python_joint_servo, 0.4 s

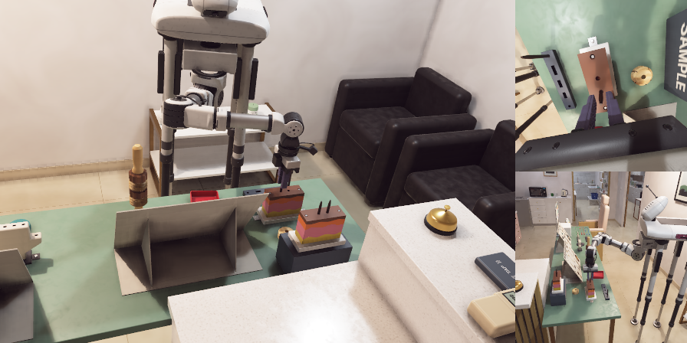R joints 22 103 -85 109 -76 91 -18, 630 258 144, 0 0 -100, 96 27 0, 19. Torso joints 567. Base. Camera 1952 -63 1061, -82 14 -55, 9 99 12
arm.servo_j([0.389, 1.805, -1.478, 1.895, -1.319, 1.580, -0.321])
arm.gripper.move(0.019)
torso.move(0.567)
base.move(0.000, 0.000, 0.000)

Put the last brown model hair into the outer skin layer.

arm.servo_j([0.362, 1.859, -1.413, 1.921, -1.245, 1.613, -0.250])
arm.gripper.move(0.022)
